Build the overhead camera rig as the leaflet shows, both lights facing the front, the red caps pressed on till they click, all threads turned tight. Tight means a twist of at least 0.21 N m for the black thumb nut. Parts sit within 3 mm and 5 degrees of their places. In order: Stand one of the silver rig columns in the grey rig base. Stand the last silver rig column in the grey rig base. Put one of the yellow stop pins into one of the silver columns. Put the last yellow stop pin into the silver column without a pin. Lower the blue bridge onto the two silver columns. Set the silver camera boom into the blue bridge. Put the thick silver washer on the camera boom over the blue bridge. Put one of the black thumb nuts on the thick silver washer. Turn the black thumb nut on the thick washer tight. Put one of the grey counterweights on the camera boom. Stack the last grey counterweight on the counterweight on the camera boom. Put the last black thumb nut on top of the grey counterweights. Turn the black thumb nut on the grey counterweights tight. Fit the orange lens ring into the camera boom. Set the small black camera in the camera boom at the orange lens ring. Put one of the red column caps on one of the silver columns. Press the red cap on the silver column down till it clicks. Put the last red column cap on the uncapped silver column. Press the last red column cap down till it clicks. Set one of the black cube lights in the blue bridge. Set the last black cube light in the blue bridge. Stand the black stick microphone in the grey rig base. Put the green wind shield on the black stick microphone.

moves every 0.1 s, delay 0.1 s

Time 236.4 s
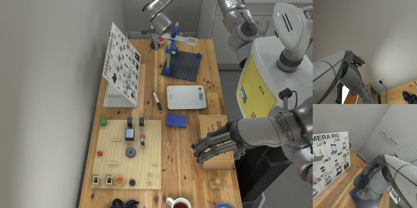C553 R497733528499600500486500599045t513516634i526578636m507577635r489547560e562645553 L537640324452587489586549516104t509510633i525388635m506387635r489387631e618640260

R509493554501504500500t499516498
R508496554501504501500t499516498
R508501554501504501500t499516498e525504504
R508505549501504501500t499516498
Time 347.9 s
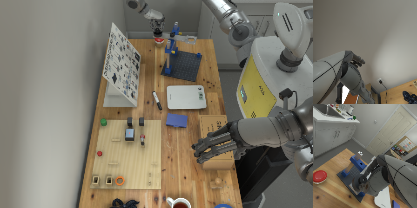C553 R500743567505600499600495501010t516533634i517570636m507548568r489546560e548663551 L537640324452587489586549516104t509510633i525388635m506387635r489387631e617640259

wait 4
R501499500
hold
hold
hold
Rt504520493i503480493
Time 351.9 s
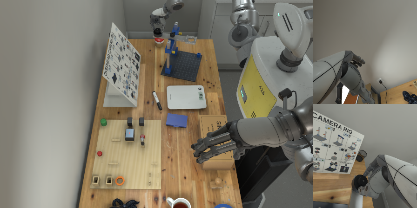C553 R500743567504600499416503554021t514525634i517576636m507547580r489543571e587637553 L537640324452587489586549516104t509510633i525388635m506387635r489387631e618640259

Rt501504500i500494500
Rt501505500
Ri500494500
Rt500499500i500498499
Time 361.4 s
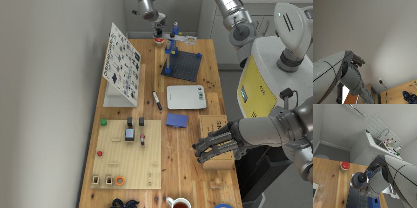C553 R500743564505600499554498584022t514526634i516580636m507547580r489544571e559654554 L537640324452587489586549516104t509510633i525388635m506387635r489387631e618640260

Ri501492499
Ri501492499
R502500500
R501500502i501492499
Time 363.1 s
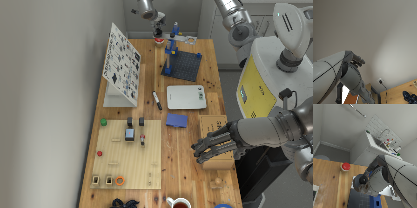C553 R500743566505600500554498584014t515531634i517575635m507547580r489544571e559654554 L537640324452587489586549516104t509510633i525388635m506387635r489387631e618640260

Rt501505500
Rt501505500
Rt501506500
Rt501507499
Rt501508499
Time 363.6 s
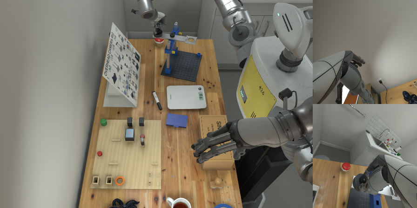C553 R499743566504600499554498584012t516533635i517576636m507547580r489544571e559654554 L537640324452587489586549516104t509510633i525388635m506387635r489387631e618640260

Rt501513496i501489498m500500499r500500499
Rt503524491i503477493m500500497r500500497
Rt504533486i505468489m500500496
R502500500500504500500t503531487i504470489r500500497
R502500500501510500500t504531487m500500497r500500497
R501500501501511500500t504531487m500500497r500500497
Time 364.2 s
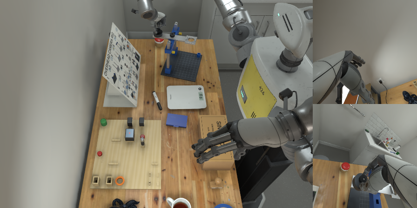C553 R500743566504600499557498582008t516536635i519573635m507547576r489544568e559654554 L537640323452587489586549516104t509510633i525388635m506387635r489387631e618640260

Rt504531486m500500497r500500497
Rt504532486m500500497r500501497
R502500499t504532486m500500497r500501497
Rt504532486m500500497r500501497
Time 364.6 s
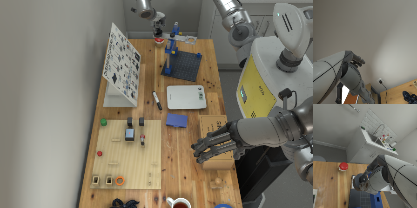C553 R500743566504600499563498578008t516536634i517573635m507547572r489544564e558655554 L537640324452587489586549516104t509510633i525388635m506387635r489387631e618640260

Rt502517495i502485496m500500499r500500499
Rt500499500i500499500m500500502r500499502
Ri500501500
hold
Rt500500499i500501500
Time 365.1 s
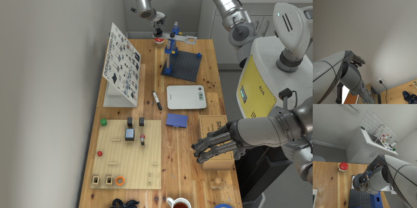C553 R500743566504600500563498578011t516534635i517575635m507547572r489544564e558655554 L537640324452587489586549516104t509510633i525388635m506387635r489387631e618640260

R501500500500501500500t500499500i500501500
Rt499495500i500505500
Rt498490500i499508500m500500504r500500503
Rt498487499i499505500m500500505r500500505
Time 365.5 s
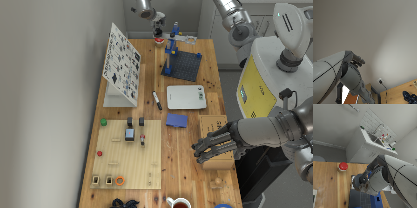C553 R500743566504600499564498577015t515531634i517578635m507547573r489544564e557655554 L537640324452587489586549516104t509510633i525388635m506387635r489387631e618640260

Rt499493499i499501500m500500505r500500505
R502495499t500498500m500500504r500500504
R502489499t500502500i500498500
R501486499i500497500
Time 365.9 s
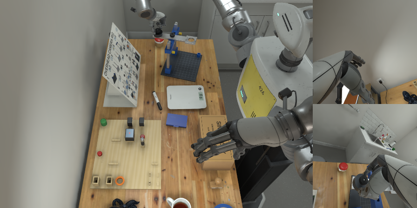C553 R500742566504600499564498577026t514522634i516581635m507547579r489544570e558655554 L537640324452587489586549516104t509510633i525388635m506387635r489387631e618640260

R501485499t500501500i500497500
R501488499
hold
hold
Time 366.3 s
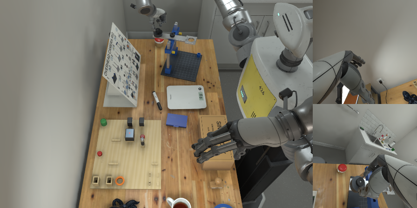C553 R500737566504600500564498577023t514523634i516578635m507547580r489544571e559653554 L537640324452587489586549516104t509510633i525388635m506387635r489387631e618640260

R501499500
hold
Rt500499500i500501500m499500501
Rt499492502i501509502m499501510
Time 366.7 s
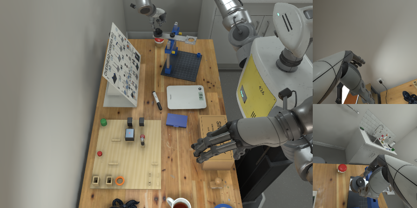C553 R499737566504600499564498577023t514523634i516578635m507547580r489544571e559653554 L537640324452587489586549516104t509510633i525388635m506387635r489387631e618640260

Rt497480502i504522502m498515537
R501499499t496475500i505525500m499545551
Rt496475497i505520498m499560542
Ri506513498m502545519
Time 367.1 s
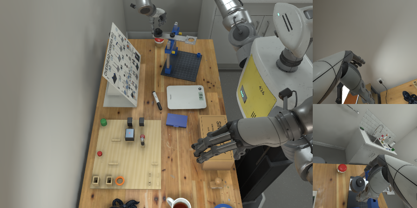C553 R499737566504600499564498577069t511502635i520601637m505572627r489544571e559653554 L537640324452587489586549516104t509510633i525388635m506387635r489387631e618640260

Ri504508499m502524502
Ri503504499m501511499
hold
Rm500504500
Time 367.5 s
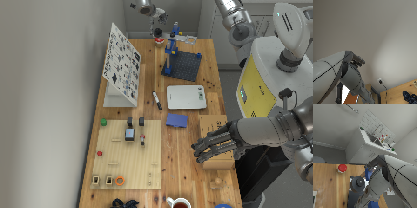C553 R499737566504600500564498577104t509490633i525610636m507610635r489544571e559653554 L537640324452587489586549516104t509510633i525388635m506387635r489387631e618640260

R500493495500502500500t501506501i500500499m500493501
R499483488500507500500t502510501i500497499m500489500
R496479474500511500500t502512501i500494499m500488500
R493483459500515500500t502511500i500494499m500490500
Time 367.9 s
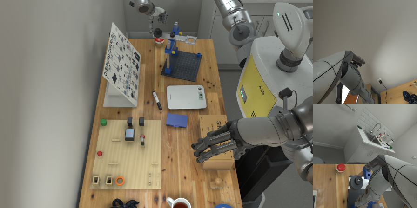C553 R499733563504600499569498573091t510498634i525606637m507604635r489544571e559653554 L537640324452587489586549516104t509510633i525388635m506387635r489387631e618640260

R490490448500517500500t501504500i500493499m500495500
R489497444500517500500t501503500m500496500e468510489
R488502443500517500500i500495500
R489505443500518500500t500504500i500500501m500498500
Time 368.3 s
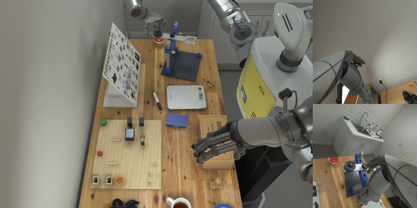C553 R494730541503600499584498554076t511505634i525597635m507596635r489544571e550656551 L537640324452587488586549516104t509510633i525388635m506387635r489387631e618639260

R490508443499518500500t500509500i500498501m500496500r500500498
R491509444499518500500t500501500i500499500m500499500r500500501e469513484
R491510444499518500500t500498500m500501500r500500501e469511482
R489511445499517500500e470514481
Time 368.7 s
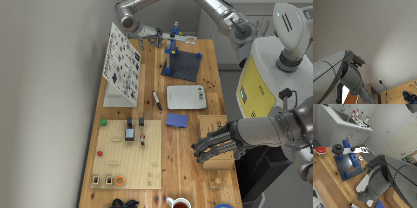C553 R489733518502600499595498530068t512510634i525595636m507593635r489543571e537662545 L537640324452587489586549516104t509510633i525388635m506387635r489387631e618640260

R489513445499517500500
R490513445499518500500
R491514445499518500500
R490514445499518501500
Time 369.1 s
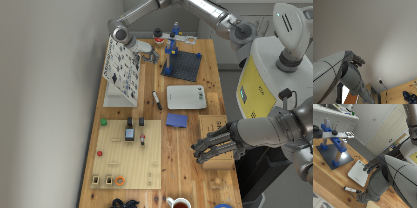C553 R484739494502600498600498505073t511507634i525596636m507595635r489544571e525668537 L537640323452587489586549516104t509510633i525388635m506387635r489387631e618640260

R490515445500518501500
R490516446500518501500
R490516446499517501500
R490516446499517501500
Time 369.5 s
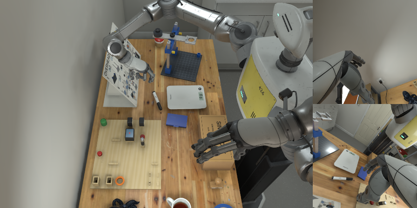C553 R480746471501600499598499479073t511507634i525596636m507595635r489544571e515676528 L537640323452587489586549516104t509510633i525388635m506387635r489387631e618639260

R490517446499518501500
R490517446499518501500
R490517446499518501500
R490517446499518501500
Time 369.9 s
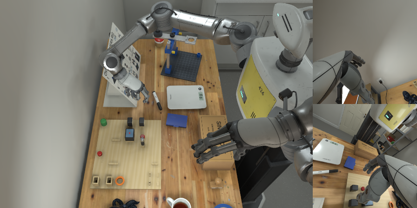C553 R475753448501600499589499455073t511507634i525596636m507595635r489544571e508684517 L537640323452587489586549516104t509510633i525388635m506387635r489387631e618639260

R490518447499518501500
R490518447500518501500
R490518447500518501500
R490518447499518501500
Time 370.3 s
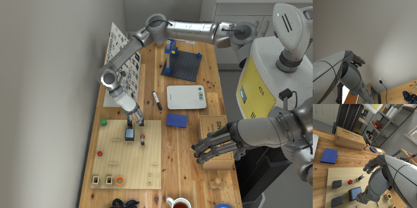C553 R470760426501600500575499434073t511507634i525596636m507595635r489544571e502692504 L537640323452587489586549516104t509510633i525388635m506387635r489387631e618639260

R490519448499517501500
R490520448499517502500
R490520448500518502500
R490520448500518501500
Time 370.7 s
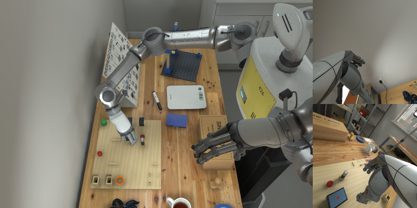C553 R465769403501600500556499417073t511507634i525596636m507595635r489544571e498699489 L537640323452587489586549516104t509510633i525388635m506387635r489387631e618639260

R490520448499518501500
R490521449499518502500
R490521449500518502500
R491522449500518502500
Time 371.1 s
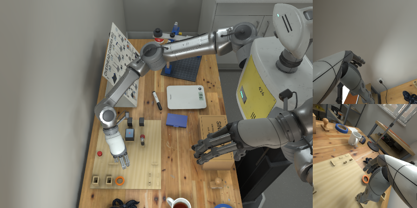C553 R461778381501600500533500405073t511507634i525596636m507595635r489544571e497705472 L537640323452587489586549516104t509510633i525388635m506387635r489387631e618639260

R492521456499516502500
R494518467499512502500
R496513481499508502500
R499506493
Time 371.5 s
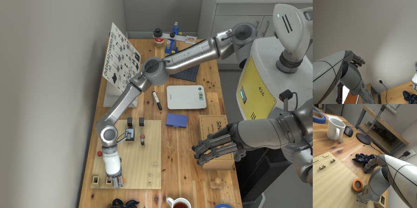C553 R457786364501600500513500401073t511507634i525596636m507595635r489544571e499710454 L537641323452587489586549516104t509510633i525388635m506387635r489387631e618639260

hold
hold
hold
R501499500500500500500
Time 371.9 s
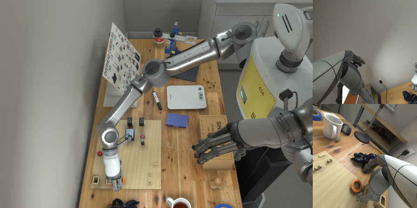C553 R457787363500600500511500401073t511507634i525596636m507595635r489544571e500711452 L537640323452587489586549516104t509510633i525388635m506387635r489387631e618639260

R501500500t500501500i500499500m500498500
R502506501t501504500i500496500m500495500
R502513502
R502515502t501504500i500496500m500495500
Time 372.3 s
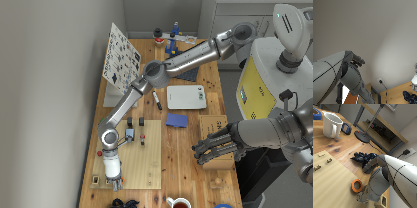C553 R457789362500600500511500401068t512509634i525593636m507592635r489544571e501712451 L537641323452587489586549516104t509510633i525388635m506387635r489387631e618639260

R501515502t501504500i500496500m500495500
R501513502t501504500i500495500m500495500
R502512502t501504500i500495500m500495500
R501509502t501504500i500495500m500495500
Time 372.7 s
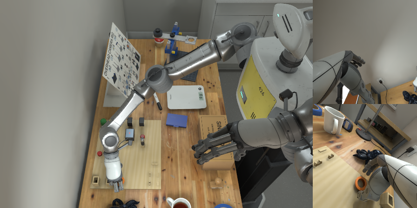C553 R457796363500600500511500401058t512513634i525588636m507586635r489544571e503716448 L537640323452587489586549516104t509510633i525388635m506387635r489387631e618639260

R501506501t501504500i500495500m500495500
R501503501t501504500i500495500m500495500
Rt501504500i500495500m500495500
Rt501504500i500495500m500495500
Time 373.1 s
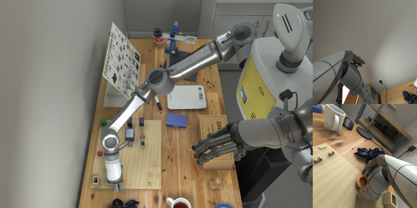C553 R457799363500600500511500401047t513518634i525582636m506580635r489544571e505719446 L537640323452587489586549516104t509510633i525388635m506387635r489387631e618639260

Rt501504500i501495500m500495500
Rt501504500i501495500m500495500
Rt501504500i500495500m500495500
Rt500499500i500494500m500501500
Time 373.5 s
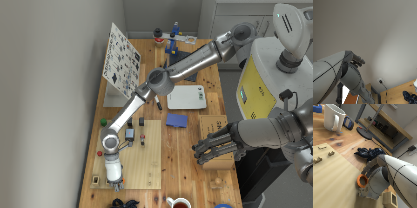C553 R457799363500600500511500401038t514521634i526576636m506575635r489544571e505719446 L537640323452587489586549516104t509510633i525388635m506387635r489387631e618639260

Rt500503499i499498499m500499499
Rt501510498i499496498m500496498r500500498
Rt501514498m500494499r500500497
Rt501510499i500496499m500496499r500500497
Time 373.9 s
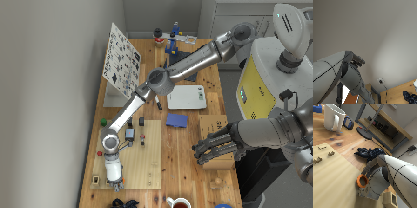C553 R457799363500600500511500401036t514522634i525575635m506574635r489544571e505719446 L537640323452587489586549516104t509510633i525388635m506387635r489387631e618639260

Rt500510499i500495500m500495499r500500497
R502498502t500510498i499494499r500500497
R502498503t500511498i499493499m500494498r500500497
Rt500512498r500500497
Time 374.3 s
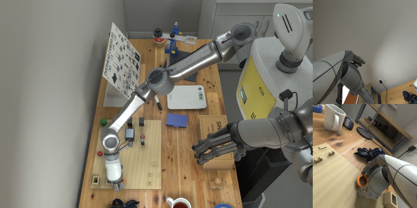C553 R457799363500600500511500401035t514523634i526575635m507574635r489544567e505719447 L537640323452587489586549516104t509510633i525388635m506387635r489387631e618639260

Rt500512498r500501497
Rt500512498r500501497
Rt500512498r500501497
R502494502t500512498
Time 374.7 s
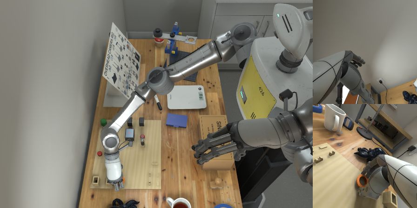C553 R457799363500600500511500401035t514523634i526575635m507573635r489545563e504718447 L537640323452587489586549516104t509510633i525388635m506387635r489387631e618639260

R502483503t500512498r500501498
R504472509500497500500t500512498
R510467522500490500500t500513498r499502499
R517468535500484500500t500514497i499493498m500493498
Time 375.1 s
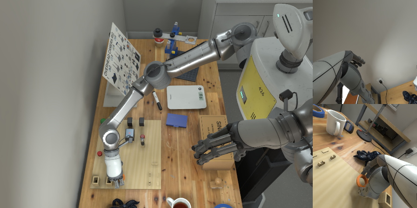C553 R458791365500600500514500401035t514523634i526575635m507573635r489546560e502714452 L537641323452587489586549516104t509510633i525388635m506387635r489387631e618639260

R520472542500482500500t501516497i499492498
R522476545500481499500t501516497
R523479546500481498500t500516497
R523480546500481498500t500516497
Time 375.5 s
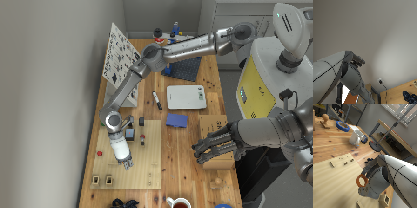C553 R466780383498600500539500408034t514523634i526574635m507573635r488547560e498707471 L537640323452587489586549516104t509510633i525388635m506387635r489387631e618639260

R523481547500480499500t500516496
R523482548500480499500t500516496
R523483549501481499500t500516496
R523483549501481499500t500515497m500492497
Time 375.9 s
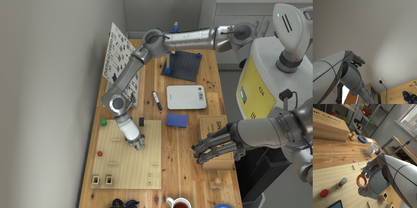C553 R476772402498600499563500423034t514523634i526574635m507573635r488547560e499701489 L537640323452587489586549516104t509510633i525388635m506387635r489387631e618640259

R523484549500480499500t500515497
R524484548500480498500t500515497
R524484548501481498500t500516497
R524484549501481499500t500516497
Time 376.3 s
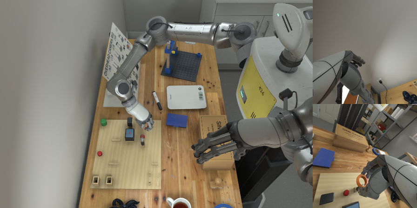C553 R485765422498600498582500443034t514523634i526574635m507573635r488547560e503695504 L537640323452587489586549516104t509510633i525388635m506387635r489387631e618640259

R524485549501480499500t500516497
R524485549500480499500t500516497
R524485549500481499500t500516497
R523486549501481499500t500516497
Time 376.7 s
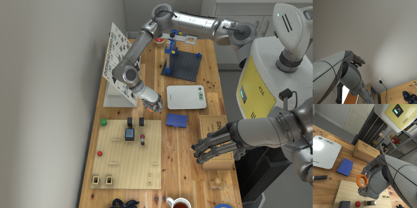C553 R495759443498600498595501469034t514523634i526574635m507573635r488547560e509688517 L537640323452587489586549516104t509510633i525388635m506387635r489387631e618640259

R523487549501480499500t500516497
R524487549501480499500t500516497
R524487549501481499500t500516497
R524487549501481498500t500516497
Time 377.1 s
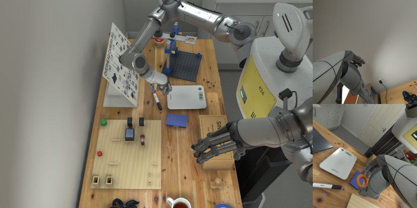C553 R504753463499600497600501497034t514523634i526574635m507573635r488547560e518680530 L537640323452587489586549516104t509510633i525388635m506387635r489387631e618640259

R525487549501480498500t500516497
R525487549500480499500t500516497
R524487549500481499500t500516497
R524488549501481499500t500516497
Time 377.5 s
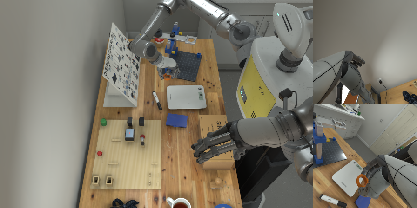C553 R514748484500600497597501525034t514523634i526574635m507573635r488547560e530672541 L537640324452587489586549516104t509510633i525388635m506387635r489387631e618640259

R524488549501481499500t500516497
R524488549501481499500t500516497
R525489548501481499500t500516497
R525490548501481500500t500516497
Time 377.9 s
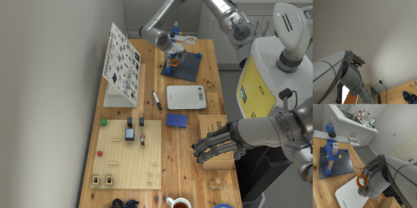C553 R524743505501600497586501550034t514523634i526574635m507573635r488547560e546661550 L537640324452587489586549516104t509510633i525388635m506387635r489387631e618640259

R524490549500480500500t500516497
R524490549500480499500t500516497
R525491549501481499500t500516497
R525493549501481500500t500516497
